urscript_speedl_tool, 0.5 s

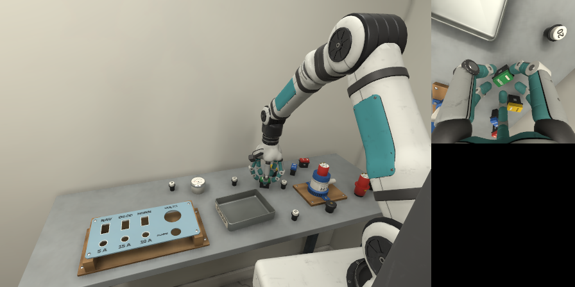R 207 538 779, 0 100 0, 20 0 98, 50, tips 0 -33 147, 31 -10 147, 19 26 147, -20 27 147, -31 -10 147. Base. Camera 590, 1 46 89, 100 -2 0

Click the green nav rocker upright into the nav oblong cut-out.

speedl(in_tool([-0.001, -0.001, 0.021, -0.01, 0.01, 0.00]), a=5)
rq_move(176)
set_thumb([0.000, 0.002, 0.000])
set_index([0.000, 0.000, 0.000])
set_middle([-0.003, -0.002, -0.001])
set_ring([0.002, -0.002, 0.000])
set_little([0.002, 0.001, 0.000])
set_base([0.000, 0.000, 0.000])
